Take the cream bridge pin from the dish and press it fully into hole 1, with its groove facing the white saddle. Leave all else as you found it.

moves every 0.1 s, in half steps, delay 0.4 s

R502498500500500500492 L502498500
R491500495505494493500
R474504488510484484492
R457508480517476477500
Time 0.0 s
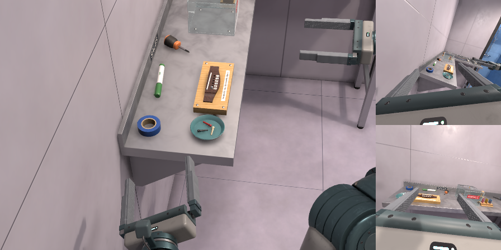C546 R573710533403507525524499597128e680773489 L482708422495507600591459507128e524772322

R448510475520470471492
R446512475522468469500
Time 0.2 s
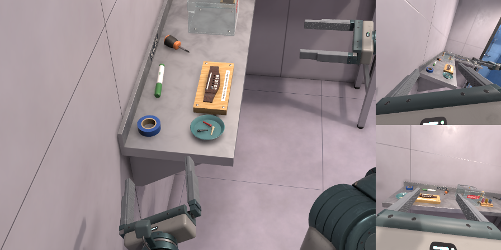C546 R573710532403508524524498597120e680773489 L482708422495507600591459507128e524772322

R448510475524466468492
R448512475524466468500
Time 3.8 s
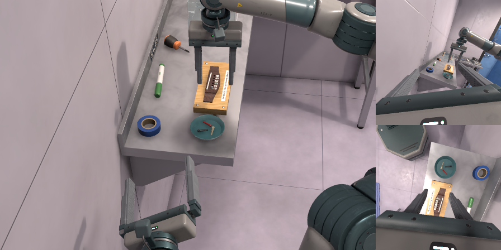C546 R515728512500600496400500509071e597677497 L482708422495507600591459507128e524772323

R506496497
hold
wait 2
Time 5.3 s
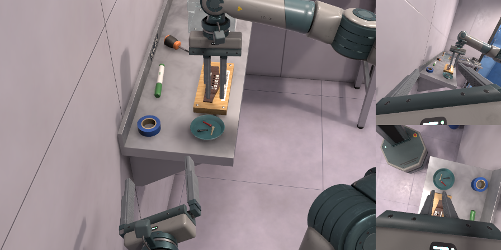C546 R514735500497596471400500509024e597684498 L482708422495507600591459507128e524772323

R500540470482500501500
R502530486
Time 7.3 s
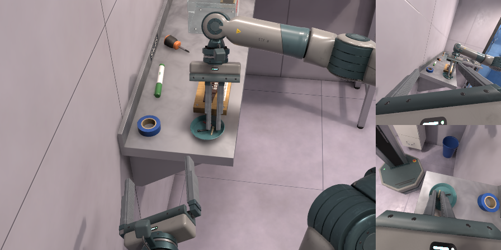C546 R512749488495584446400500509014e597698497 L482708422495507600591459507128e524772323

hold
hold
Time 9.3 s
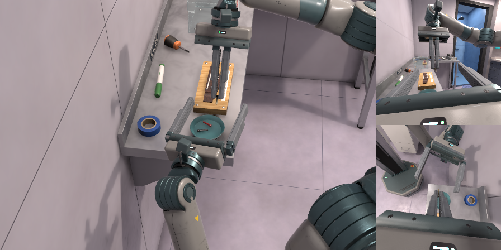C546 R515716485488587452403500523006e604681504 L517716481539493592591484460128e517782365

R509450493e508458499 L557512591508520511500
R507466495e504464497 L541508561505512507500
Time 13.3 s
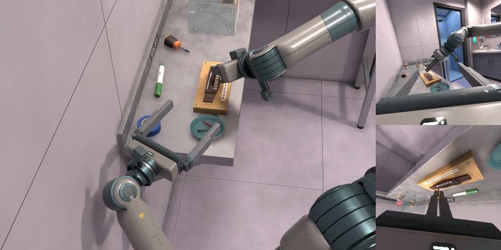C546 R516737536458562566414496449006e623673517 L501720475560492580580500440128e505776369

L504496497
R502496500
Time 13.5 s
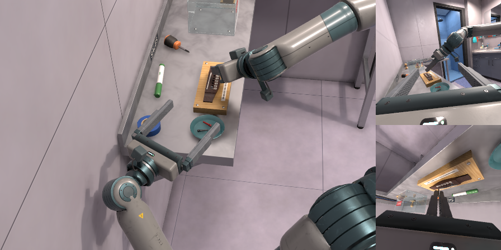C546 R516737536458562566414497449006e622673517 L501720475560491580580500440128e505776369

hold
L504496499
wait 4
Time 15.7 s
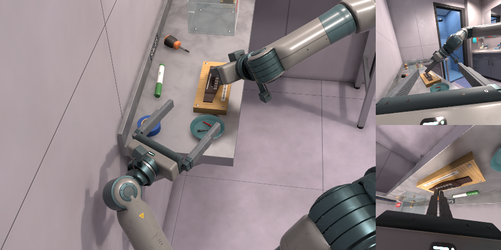C546 R515740536458562566414497449006e622675517 L501720475560491580580500440128e505776369

hold
R504500497487504494500
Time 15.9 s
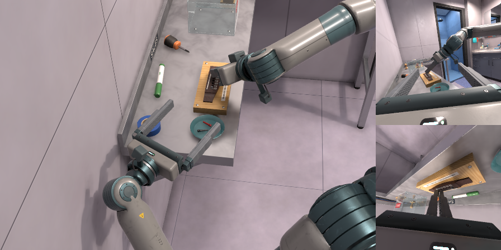C546 R515740536458562566414497449006e622676517 L501720475560492580580500440128e505776369

R504500497472510490500
R503498495462516485500
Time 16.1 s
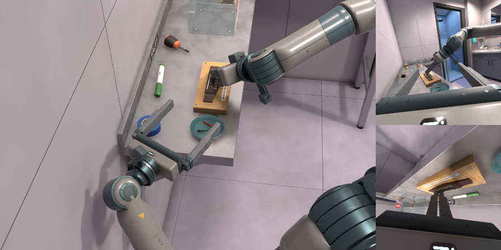C546 R515741536458562566414497449006e622676517 L501720475560491580580500440128e505776369

R505498493456520486500
R505498493454522486500
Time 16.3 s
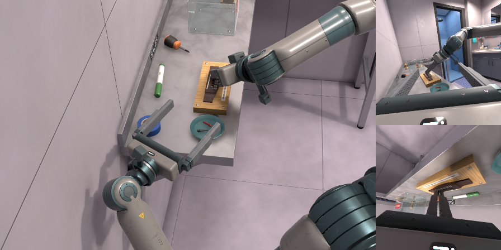C546 R515741536459563566414497449006e622676517 L501720475560492580580500440128e505776369

R505496491454524488500
R503496493454526490500
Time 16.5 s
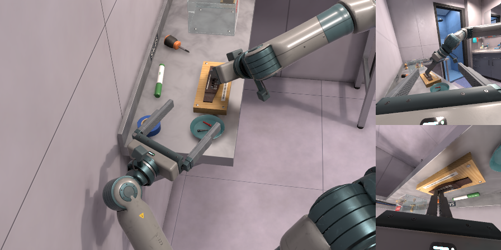C546 R515741536464570561412495453006e621675516 L501720475559492580580500440128e505776369

R503496493456528492500
R501496494457528494500
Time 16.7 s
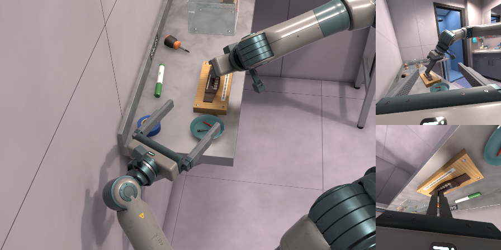C546 R516741536470579554409493459006e619675515 L501720475559491580580500440128e505776369

R501496496459530494500
R501494496459532496500
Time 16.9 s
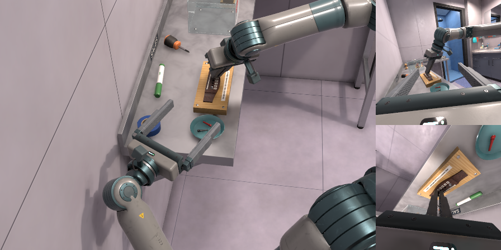C546 R516741536476586546406492467006e616675514 L501720475559492580580500440128e505776369

R501494496459534498500
R501494496462536501500
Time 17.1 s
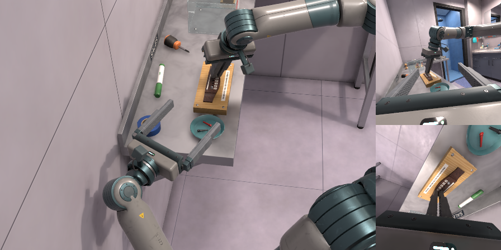C546 R516741536481591537404490475006e614676512 L501720475560492580580500440128e505776369

R501496496464536503500
R499496496466538503500
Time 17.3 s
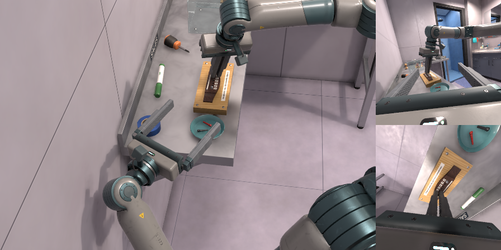C546 R516741535486595527402490485006e610677509 L501720475559492580580500440128e505776369

R500496498466538505500
R499496496467540507500
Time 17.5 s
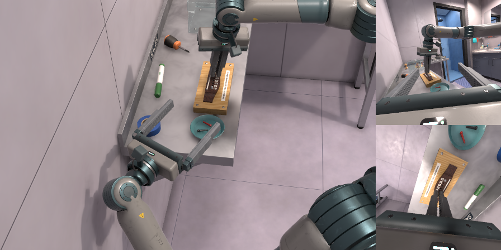C546 R515741535488598518401489495006e608678507 L501720475559492580580500440128e505776369

R500496498469542509500
R500496498473544510500
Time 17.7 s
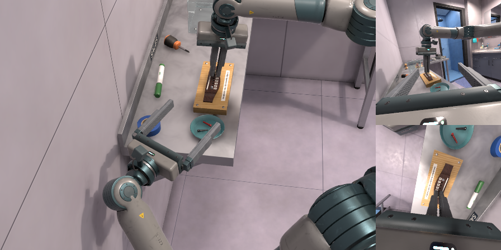C546 R515741535489599510401488507006e605679505 L501720475560492580580500440128e505776369

R500496498473544512500
R500496498476544514500
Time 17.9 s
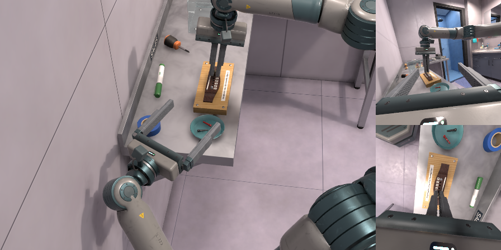C546 R515740535488599502402488518006e603680503 L501720475559492580580500440128e505776369

R500496500476546514500
R500496500478546513500
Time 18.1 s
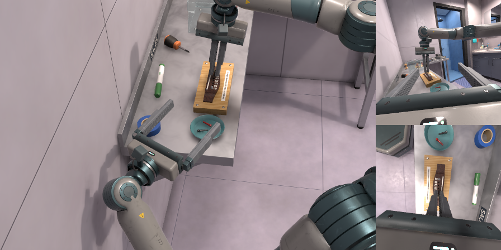C546 R515740535486599496406488531006e602680503 L501720475560492580580500440128e505776369

R500496500480548513500
R500496500482548513500
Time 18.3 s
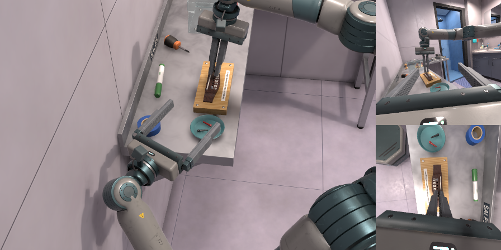C546 R515740535483598492409488540006e602681503 L501720475560492580580500440128e505776369

R502496500482548513500
R502496500482548513500
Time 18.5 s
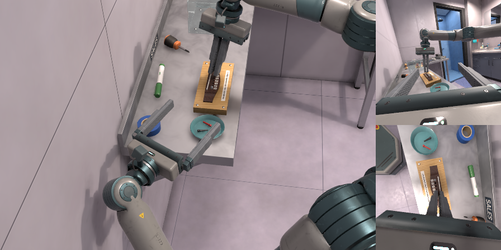C546 R514740535478597488417488554006e606682507 L501720475560492580580500440128e505776369

R500496500483548510500
R500498500483550508500
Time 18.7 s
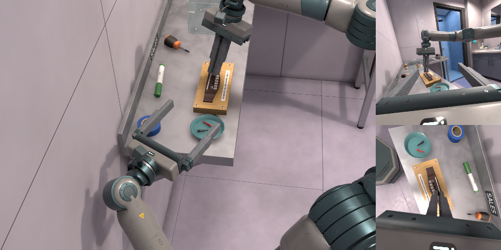C546 R514740535473595486425488565006e610684510 L501720475560492580580500440128e505776369

R500498502485550508500
R500500502487550508500
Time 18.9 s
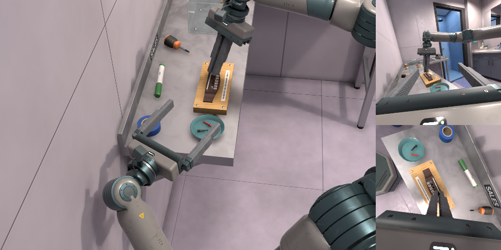C546 R514740536468593486435489575006e615685513 L501720475560492580580500440128e505776369

R500500502489550506500
R501500504489550506500
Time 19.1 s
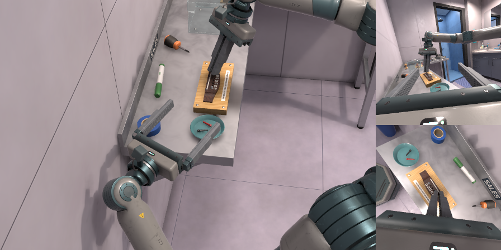C546 R514740536464592486443490582006e617686515 L501720475560492580580500440128e505776369

R500500502490552503500
R501502504492552503500
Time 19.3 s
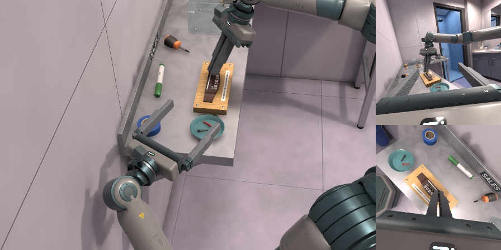C546 R514740536460591488458493590006e621687517 L501720475560491580580500440128e505776369

R500502502492550503500
R502504502494536503500
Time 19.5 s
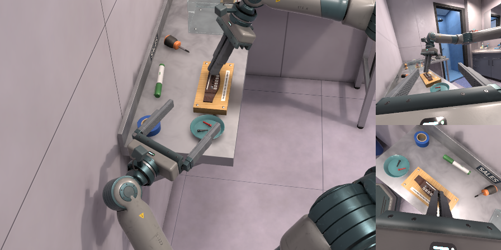C546 R513740536457590491471496596006e624688519 L501720475560492580580500440128e505776369

R502508502
R502512500
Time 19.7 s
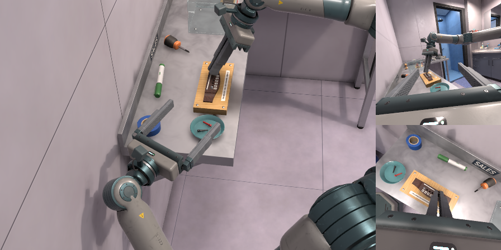C546 R513740537456589495485498599006e626688520 L501720475560491580580500440128e505776369

R502514500
R502518500
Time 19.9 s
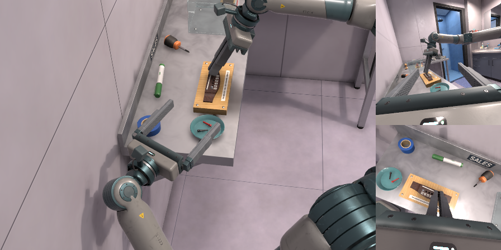C546 R513741537455589499497500600006e627688520 L501720475560491580580500440128e505776369

R500520500
R500524500
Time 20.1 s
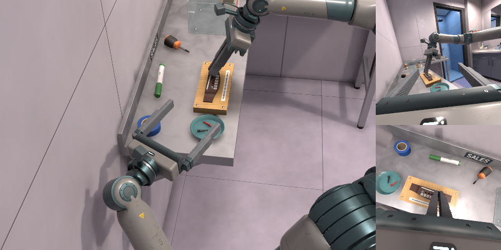C546 R513741537454589500500500600006e628688521 L501720475560491580580500440128e505776369

R500526500
hold
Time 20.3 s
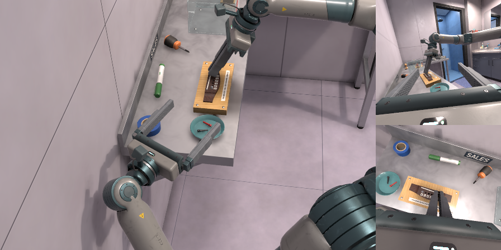C546 R513742537454589500501500600006e628688521 L501720474560491580580500440128e505776369

R500522500
hold
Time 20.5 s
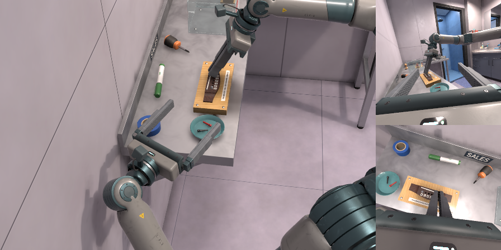C546 R513742537454589500501500600006e628689521 L501720474560491580580500440128e505776369

hold
R500516500
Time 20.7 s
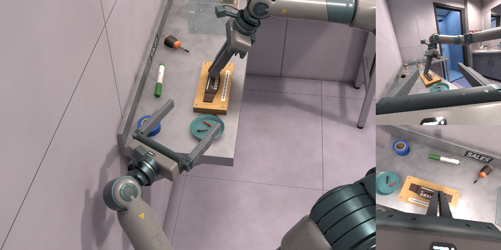C546 R513743537453589500501500600006e628689521 L501720474560491580580500440128e505776369

R502510500
R502504500
R504498499
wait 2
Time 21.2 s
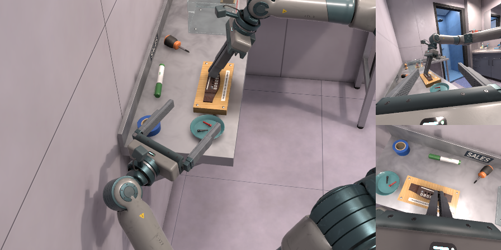C546 R513743537454589500501500600006e628689521 L501720474560491580580500440128e505776369

hold
R502496500502500500510
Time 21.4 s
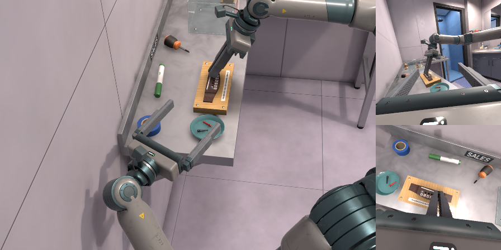C546 R513743537454589500501500600006e628689521 L501720475560491580580500440128e505776369

hold
hold
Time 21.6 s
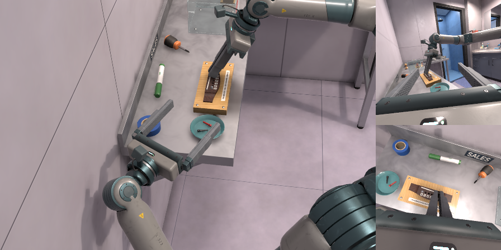C546 R513743537454589500501500600006e628689521 L501720475559491580580500440128e505776369

hold
R507486495500500500505
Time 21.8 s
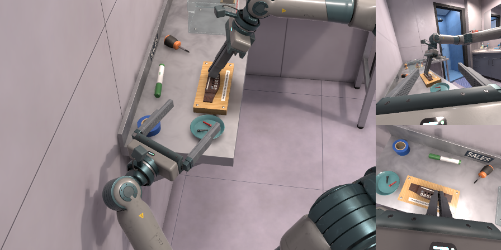C546 R513743537454589500501500600016e628689521 L501720475559492580580500440128e505776369

R517466492
R533442487498500500513
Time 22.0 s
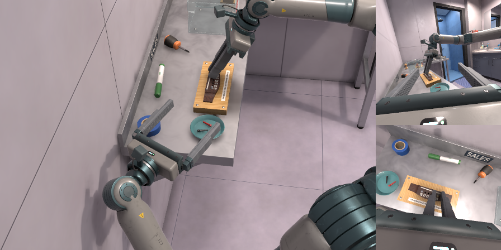C546 R513742537454589501501500600016e628689521 L501720475560492580580500440128e505776369

R550426481
R563418477498500500513
